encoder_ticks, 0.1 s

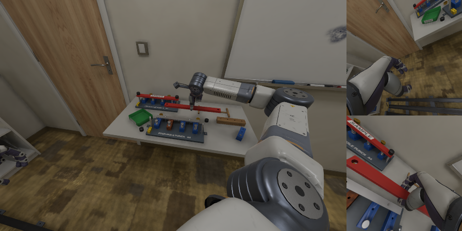R joints 108 85 -107 103 57 -79 74, 507 -550 121, 0 1 -100, 62 -78 -1, 27, tips 15 26 124, 24 68 125, 6 68 126, -10 42 56, -22 42 51. L joints 73 51 -58 102 74 -74 14, 591 202 156, 0 0 -100, -84 54 0, 41, tips 15 -19 124, 24 -75 125, 7 -75 126, -10 -40 66, -21 -39 60. Torso joints 558. Base. Head -41 37. Camera 115 -57 527, 60 -52 -61, -66 -75 0
3274,3010,836,3225,2696,1151,2887,27,15,26,124,24,68,125,6,68,126,-10,42,56,-22,42,51,2878,2629,1383,3212,2889,1211,2207,41,15,-19,124,24,-75,125,7,-75,126,-10,-40,66,-21,-39,60,558,0,0,2048,1582,2475

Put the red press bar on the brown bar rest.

3259,3039,856,3123,2710,1217,2764,12,15,43,120,23,60,123,6,58,122,-11,42,56,-22,42,50,2878,2629,1383,3212,2889,1211,2207,41,15,-19,124,24,-74,125,7,-75,125,-10,-40,66,-21,-39,60,558,0,0,2048,1583,2475
